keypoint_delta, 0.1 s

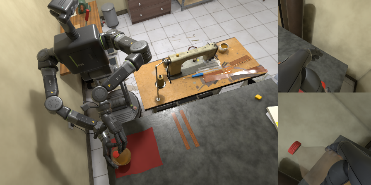R -233 892 111, 93 1 -36, -36 0 -93, 96, tips 16 -18 121, 21 107 124, 4 104 125, -12 104 121, -27 99 105. L -234 670 132, -35 65 -68, -89 0 46, 96, tips 15 21 118, 21 -115 119, 4 -115 120, -13 -116 116, -28 -112 97. Camera 1039, -12 86 49, 99 14 0

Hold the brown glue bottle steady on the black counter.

R502501499499499500499500500t499496497i500501500m500495501r500493500l499505497 L500500500505500498497500502t500500500i500499499m500500500r500499500l500499499
